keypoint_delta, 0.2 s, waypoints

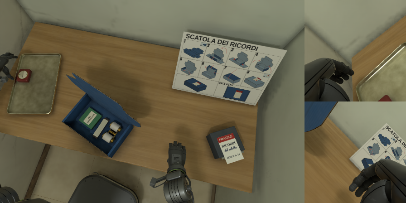R 70 855 86, 2 98 21, 9 -21 97, 26, tips 12 20 105, 18 58 105, 3 59 105, -11 59 102, -23 61 92. L -672 881 487, 1 98 20, -4 20 -98, 81, tips 13 14 102, 17 -92 102, 3 -93 103, -10 -93 101, -24 -92 83. Base. Camera 1769, -1 94 33, 100 1 0

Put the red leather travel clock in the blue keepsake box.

R500500500500499505499501496t500500500m500501499r500501499l500500500 L501500500500499505500501496t500500500i500500500m500499500r500500499l500500500 B500500500
